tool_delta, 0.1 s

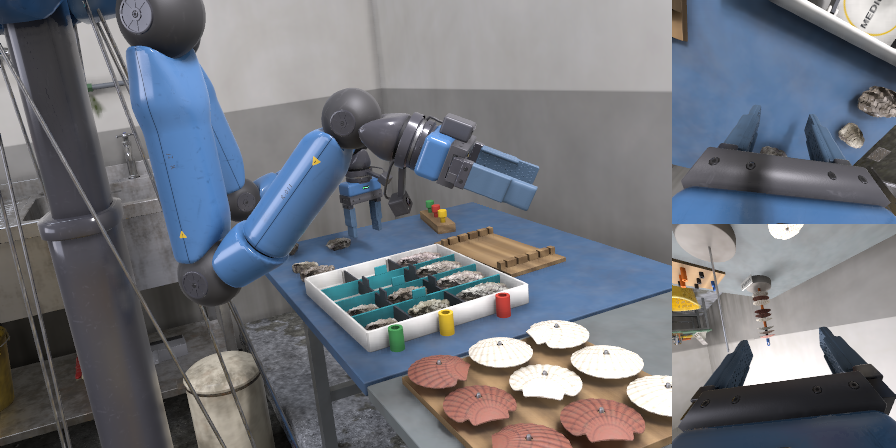R 200 174 710, 86 43 -29, 32 0 95, 94. L 18 422 1469, 0 100 0, -84 0 -54, 63. Base. Camera 501, -3 26 96, 99 13 0

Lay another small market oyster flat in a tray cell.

R500500500 L468502503500500457500 B500500500
